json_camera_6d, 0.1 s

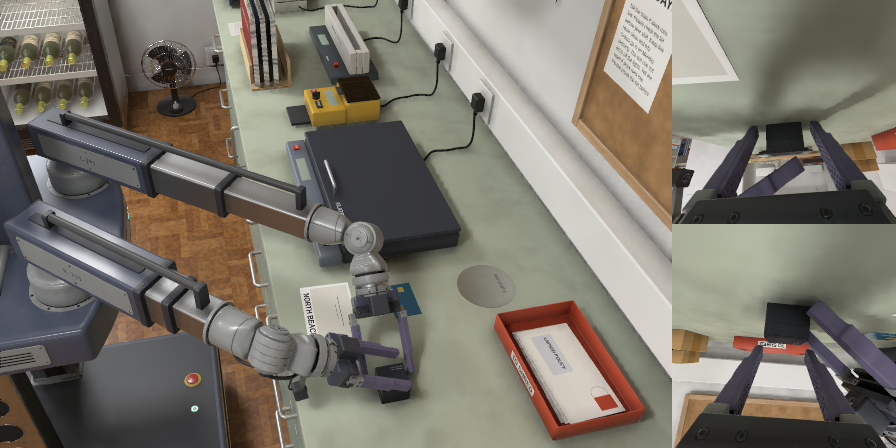R 105 248 1126, 86 23 46, -23 -64 73, 58. L 91 261 1177, 17 98 -12, 98 -15 16, 72. Camera 986, 0 -75 -66
{"right": {"position": [0.105, 0.248, 1.126], "rotation": [-0.464, 0.732, 0.500, -0.226, -0.643, 0.732], "gripper": 0.058}, "left": {"position": [0.091, 0.261, 1.177], "rotation": [-0.143, 0.147, 0.979, 0.975, -0.148, 0.165], "gripper": 0.072}}

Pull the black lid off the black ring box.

{"right": {"position": [0.105, 0.253, 1.132], "rotation": [-0.493, 0.724, 0.483, -0.226, -0.642, 0.732], "gripper": 0.058}, "left": {"position": [0.092, 0.260, 1.177], "rotation": [-0.143, 0.147, 0.979, 0.975, -0.148, 0.165], "gripper": 0.032}}
